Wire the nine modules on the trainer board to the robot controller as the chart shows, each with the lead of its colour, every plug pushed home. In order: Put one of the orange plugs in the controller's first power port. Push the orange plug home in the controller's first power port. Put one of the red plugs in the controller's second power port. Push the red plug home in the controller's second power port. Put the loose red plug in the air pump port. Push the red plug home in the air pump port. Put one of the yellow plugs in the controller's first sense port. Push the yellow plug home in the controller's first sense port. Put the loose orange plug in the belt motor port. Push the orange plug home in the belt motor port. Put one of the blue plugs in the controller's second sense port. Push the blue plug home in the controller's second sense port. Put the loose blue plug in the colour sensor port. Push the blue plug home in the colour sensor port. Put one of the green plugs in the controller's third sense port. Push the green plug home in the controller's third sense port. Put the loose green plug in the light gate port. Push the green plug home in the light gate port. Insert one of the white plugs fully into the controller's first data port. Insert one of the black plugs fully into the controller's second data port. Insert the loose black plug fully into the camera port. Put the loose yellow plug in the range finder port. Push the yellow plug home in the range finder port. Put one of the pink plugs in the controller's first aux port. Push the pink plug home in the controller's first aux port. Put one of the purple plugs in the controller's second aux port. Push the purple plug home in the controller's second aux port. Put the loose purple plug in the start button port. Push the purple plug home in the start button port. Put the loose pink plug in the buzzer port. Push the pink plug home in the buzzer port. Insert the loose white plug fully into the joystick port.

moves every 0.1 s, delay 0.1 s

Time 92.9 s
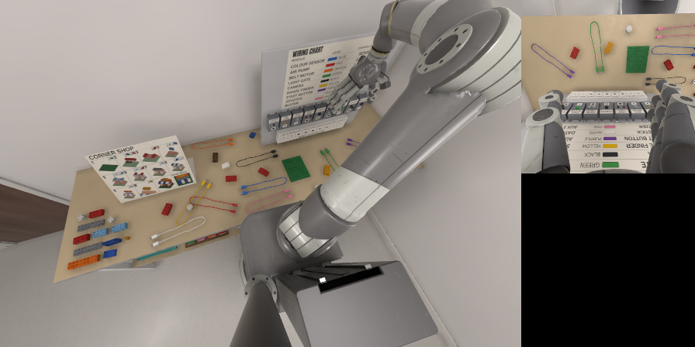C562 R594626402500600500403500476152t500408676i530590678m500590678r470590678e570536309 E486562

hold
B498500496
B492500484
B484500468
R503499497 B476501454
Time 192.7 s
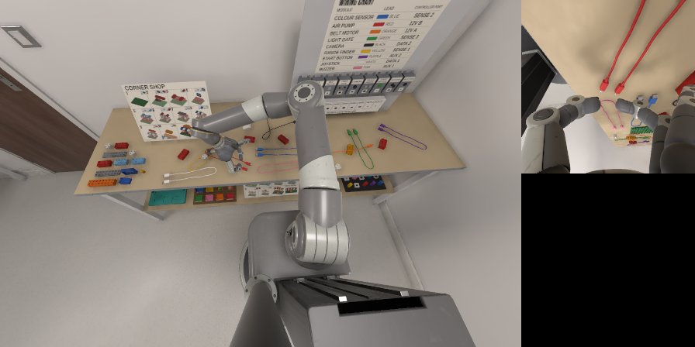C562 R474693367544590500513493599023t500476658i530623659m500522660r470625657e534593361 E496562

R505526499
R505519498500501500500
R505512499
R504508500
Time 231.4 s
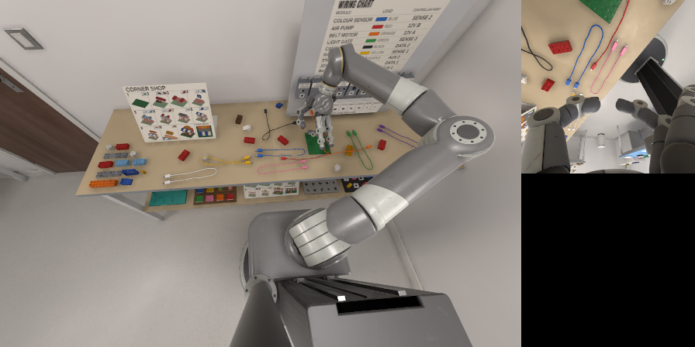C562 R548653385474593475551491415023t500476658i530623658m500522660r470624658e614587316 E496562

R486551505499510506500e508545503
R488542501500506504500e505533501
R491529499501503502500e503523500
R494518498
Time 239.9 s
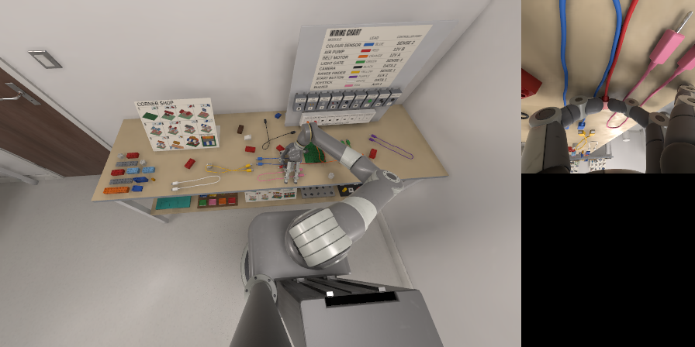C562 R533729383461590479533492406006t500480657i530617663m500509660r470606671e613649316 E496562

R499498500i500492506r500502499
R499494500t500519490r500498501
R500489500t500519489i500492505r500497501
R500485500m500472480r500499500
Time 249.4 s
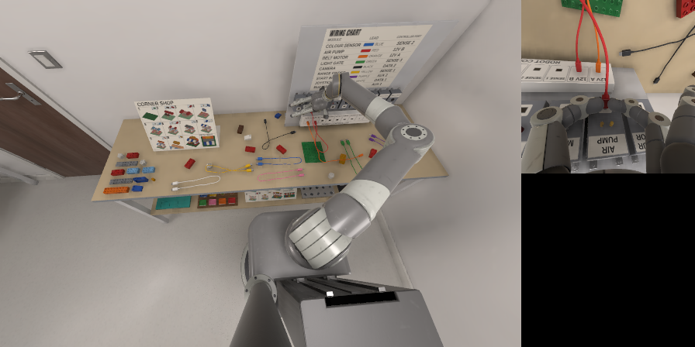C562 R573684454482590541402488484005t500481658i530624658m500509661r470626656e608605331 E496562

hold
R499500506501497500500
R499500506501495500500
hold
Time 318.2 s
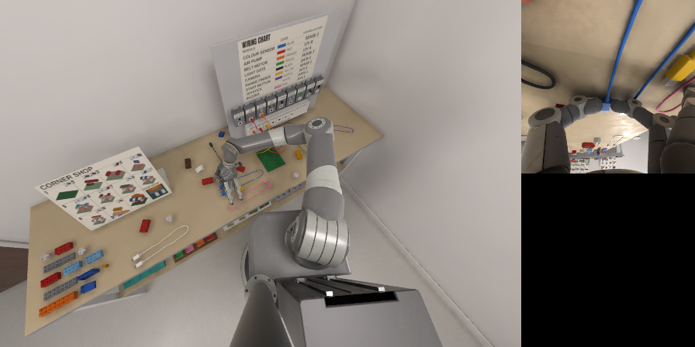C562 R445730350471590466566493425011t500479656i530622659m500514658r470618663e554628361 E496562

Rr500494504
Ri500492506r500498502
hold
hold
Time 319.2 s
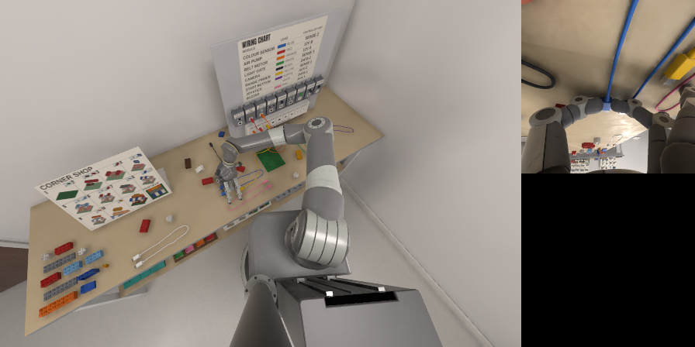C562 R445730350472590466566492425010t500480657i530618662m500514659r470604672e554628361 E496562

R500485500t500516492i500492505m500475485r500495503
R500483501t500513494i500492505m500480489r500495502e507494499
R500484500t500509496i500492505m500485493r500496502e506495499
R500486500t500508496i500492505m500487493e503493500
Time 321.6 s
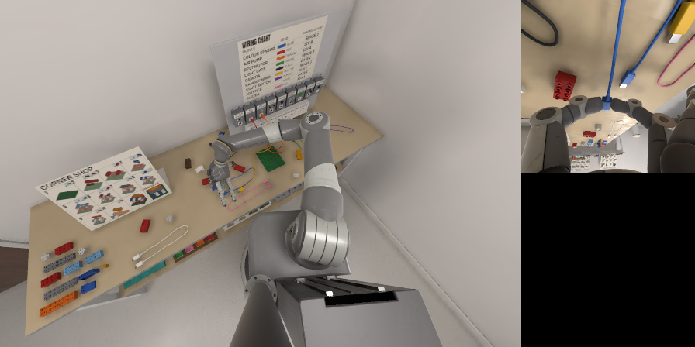C562 R435719343471589466566493425011t500480658i530626655m500514660r470626655e547623363 E496562

R451497465e453507500
R452496466e453503498
R457488469500501501500e462500497
R464477474498501503500
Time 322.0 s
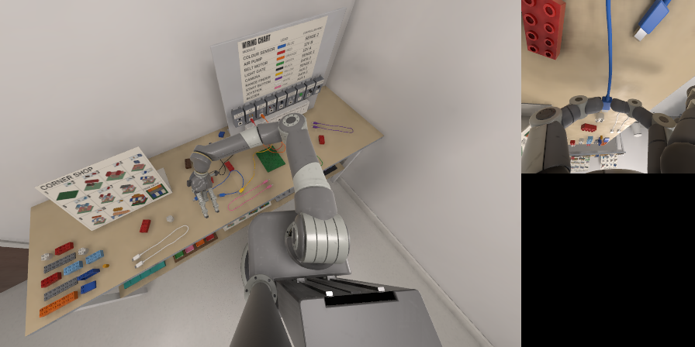C562 R414718328472590466566492425011t500480658i530626655m500514660r470626655e527625363 E496562

R476460482494500508500
R488444490490501512500e522502503
R500431497485502518500e547515503
R507423501481502522500e560530499
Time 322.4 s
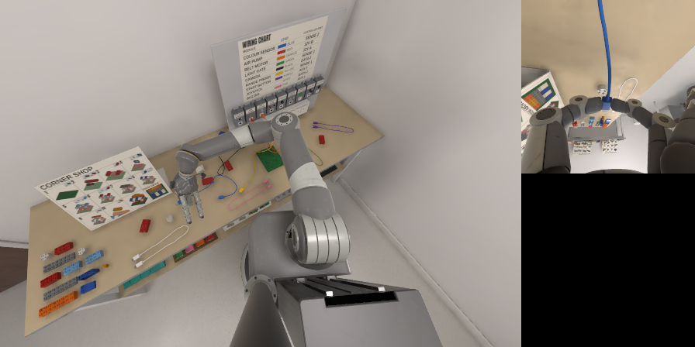C562 R403701319463583459566493425011t500480658i530626655m500514660r470626655e524624362 E496562

R511419504479502524500e556543492
R512419504479502525500e548547487
R513419504480502524500e537543485
R513418504482501521500e524539485
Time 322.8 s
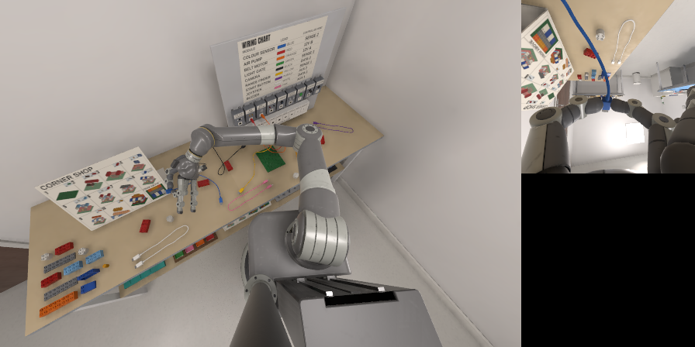C562 R405666319438552442565493424011t500480658i530626655m500514660r470626655e547639360 E496562

R513418504485501517500
R513419504489500513500
R514418505493500508500
R514418505496500504500e500473508
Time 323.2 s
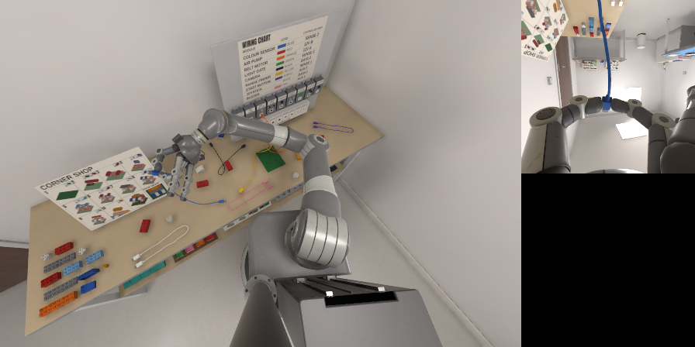C562 R410629321427522435565493425011t500480658i530626655m500514660r470626655e554646357 E496562

R515422505e500468508
R518429506499501502500e505466506
R522442509500503501500e510471503
R523459510500504501500e516483499
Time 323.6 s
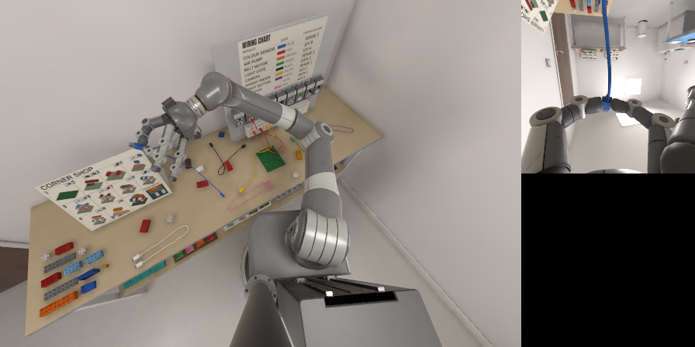C562 R417596323426518435565493424011t500480658i530626655m500514660r470626655e555631361 E496562

R514478507e512493498
hold
hold
hold
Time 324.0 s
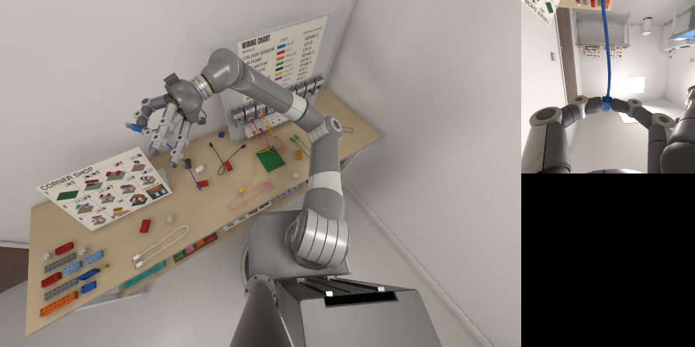C562 R423584326424518438562493422011t500480658i530626655m500514660r470626655e559626360 E496562

hold
R514498508500503500500
R527497515500506500500
R538497519500508500500
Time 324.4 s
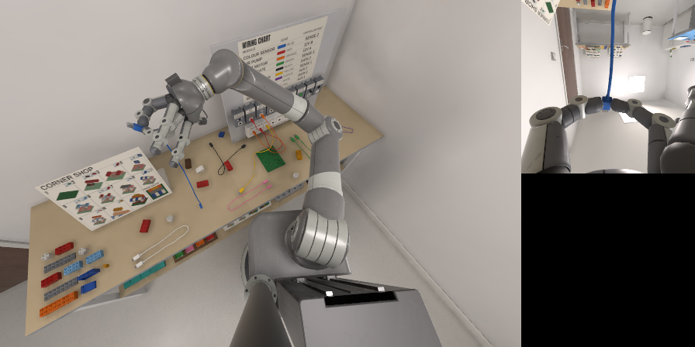C562 R425584328422517439561493421011t500480658i530626655m500514660r470626655e562626360 E496562

R542499522500509500500
R546500525500510500500
R551500528500511500500e546511474
R558499532500512499500e546512470
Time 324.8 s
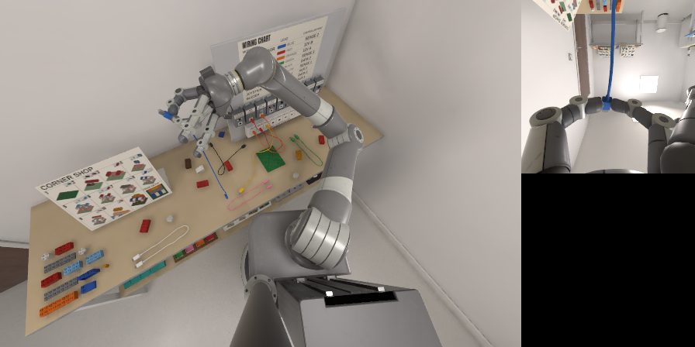C562 R443584338414517451549493413011t500480658i530626655m500514660r470626655e581629352 E496562

R563500535500513499500
R568500538500515500500
R574500540500516500500
R579500543500517499500e539506454
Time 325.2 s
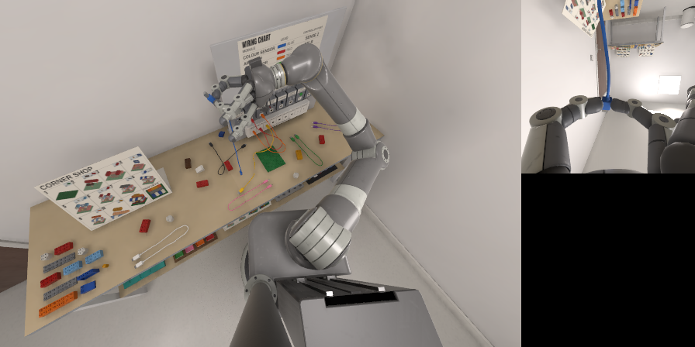C562 R470583354406516470529493405011t500480658i530626655m500514660r470626655e602634336 E496562

R580500545500518499500e533503456
R581500546500519499500e529501457
R583499547500519499500e524498461
R583499547500519499500e519493467
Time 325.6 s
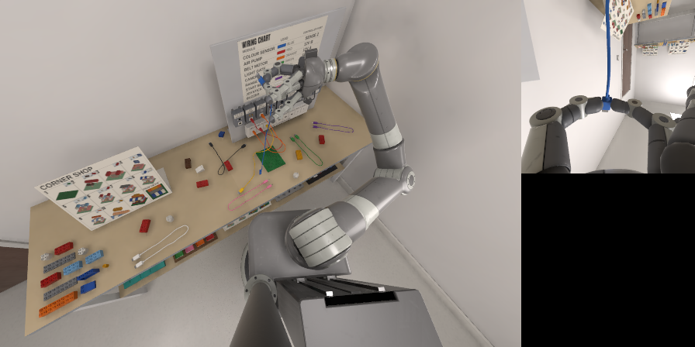C562 R506584374401516497502493400011t500480658i530626655m500514660r470626655e617638315 E496562

R582500547500519498500e515490474
R582500547500519499500
R581500546500519499500
R580500546500519499500e508484487
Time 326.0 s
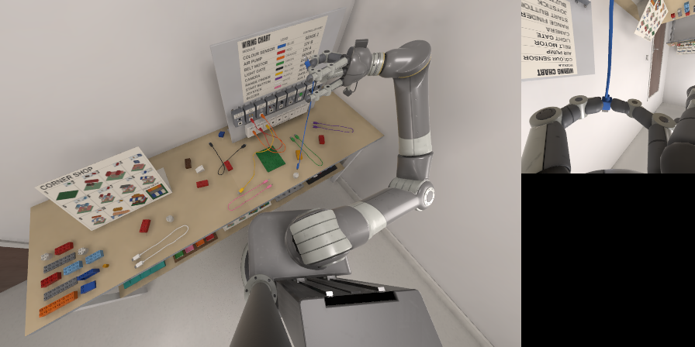C562 R542583395404516525474493404011t500480658i530626655m500514660r470626655e624635303 E496562

R577500544500518499500e505484493
R572501542500518499500e503485499
R567500539500517499500e501486502
R560500536500515500500
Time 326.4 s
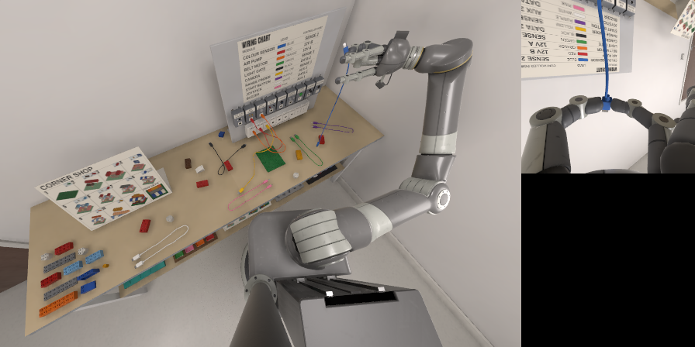C562 R577584414414517549450493414011t500480658i530626655m500514660r470626655e626628300 E496562

R555500533500514500500
R549500530500513499500
R543501526499512499500e497487511
R536507523498510498500
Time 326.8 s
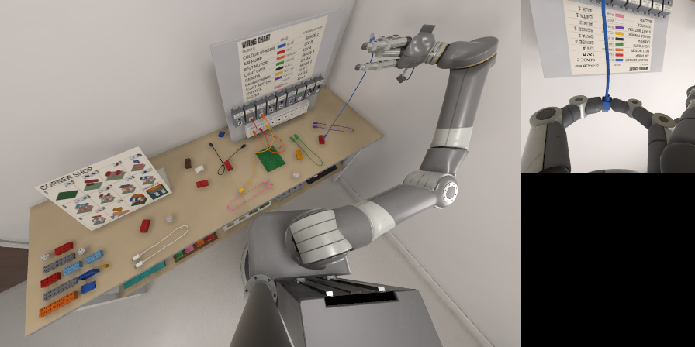C562 R602584428425517564434493425011t500480658i530626655m500514660r470626655e626621302 E496562

R530517520497508496500
R520531517494507494500
R508544514491505492500
R492556510489503490500e501507498
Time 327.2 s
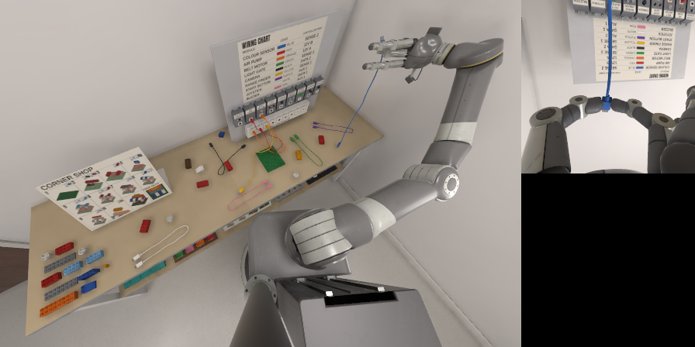C562 R616592437434524571425493434011t500480658i530626655m500514660r470626655e625617306 E496562

R477563506487502489500e502513496
R462567503485501488500e502511494
R450566501484500487500e501504497
R445566499482499486500e498497505
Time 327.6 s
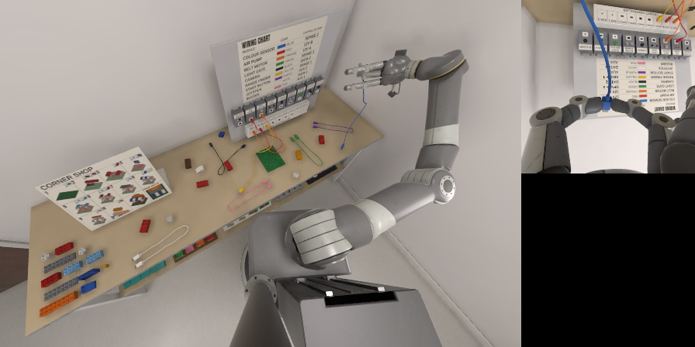C562 R607619440442547567422493438011t500480658i530626655m500514660r470626655e625622304 E496562

R443567499481499486500e495490512
R443567499483499487500e492492519
R443566499485499488500e488499525
R444566499488499491500e487506524
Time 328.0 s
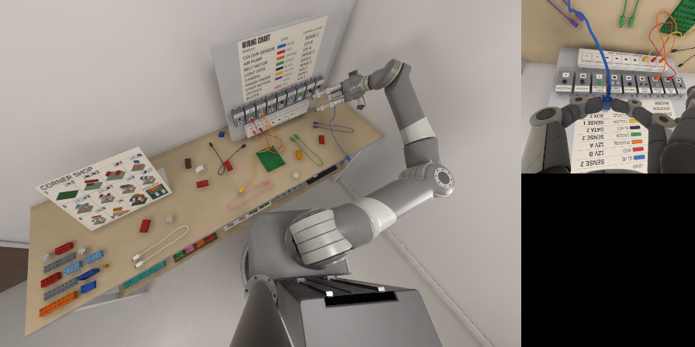C562 R582650439454573550421493439011t500480658i530626655m500514660r470626655e624620308 E496562

R444566499491499493500e485513525
R444567499492500494500e483517525
R443566499493500495500e479520528
R445563501494500495500e476519529
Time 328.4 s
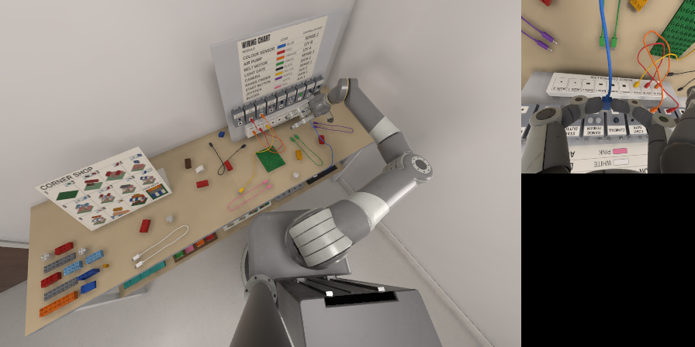C562 R558680439463585538421493439011t500480658i530626655m500514660r470626655e617626319 E496562

R449557503495500496500e473519529
R457547506497500497500e473517527
R465537510498500498500e473514525
R474526514e475514521
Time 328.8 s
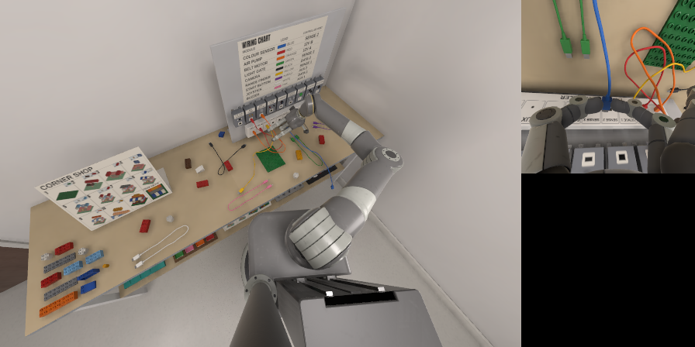C562 R536706440468590531420493440011t500480658i530626655m500514660r470626655e605634332 E496562

R482518516
R488513514
R493509511
R497505506
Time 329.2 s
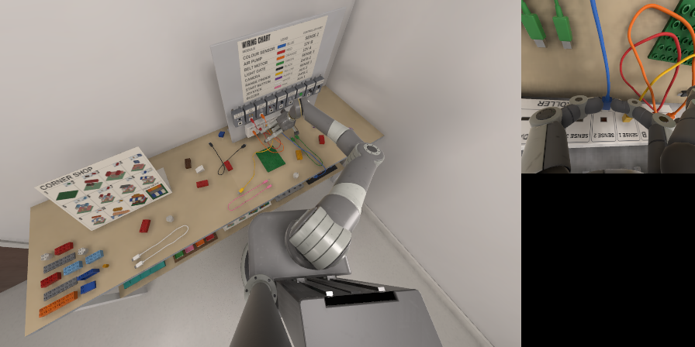C562 R527715446469590530421492440011t500480658i530626655m500514660r470626655e596639340 E496562

hold
R500500500
hold
hold
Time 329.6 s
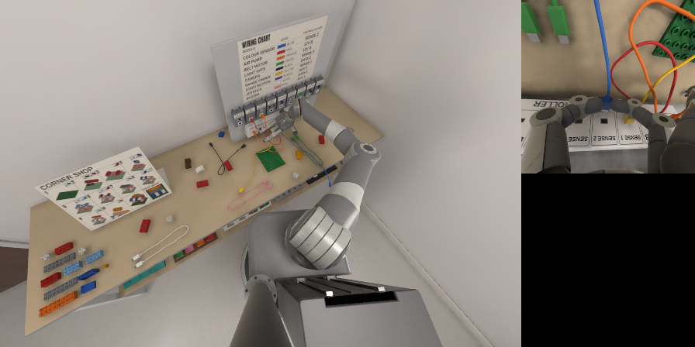C562 R526716448469590530421493440011t500480658i530626655m500514660r470626655e594639341 E496562

hold
hold
hold
hold
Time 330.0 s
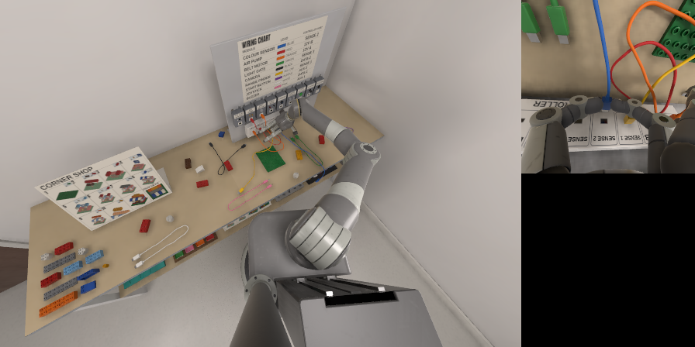C562 R526716448469590531421493440011t500480658i530626655m500514660r470626655e594639341 E496562

R498496503501500497500
R495492507502500494500
R494492508
R495494506
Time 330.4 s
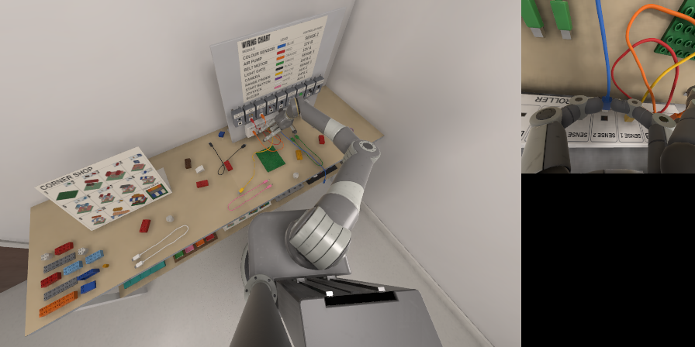C562 R525715449472591532420497440011t500480658i530626655m500514660r470626655e593637342 E496562

R498497504
R499498503
hold
R499499501
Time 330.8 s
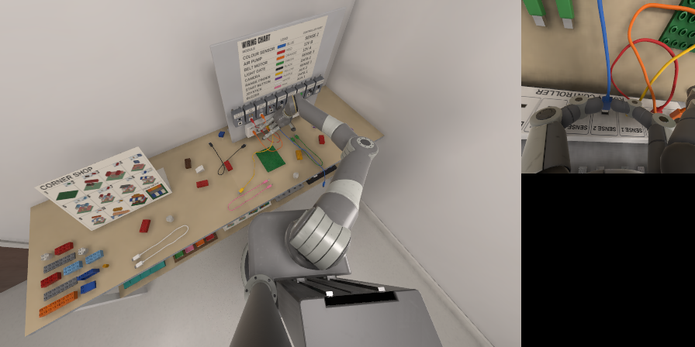C562 R524713451473591532420498440011t500480658i530626655m500514660r470626655e591635344 E496562

hold
hold
hold
hold
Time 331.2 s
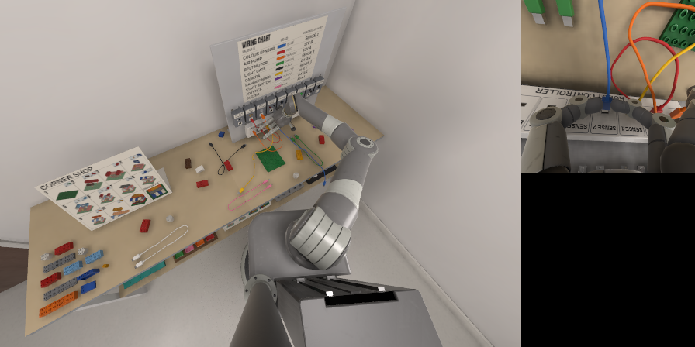C562 R523713451473591532420498440011t500480658i530626655m500514660r470626655e591635344 E496562

hold
hold
hold
hold
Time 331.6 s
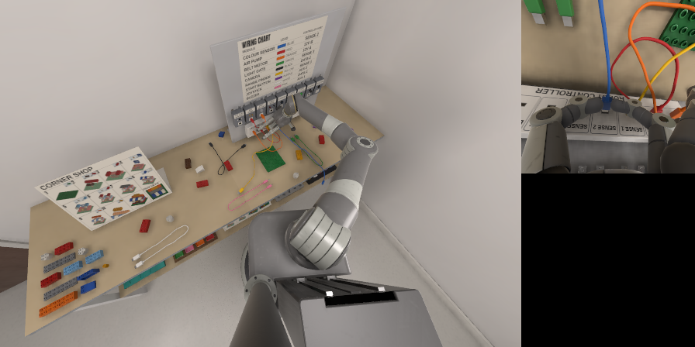C562 R523713451473591532420498440011t500480658i530626655m500514660r470626655e591635344 E496562

hold
hold
hold
hold
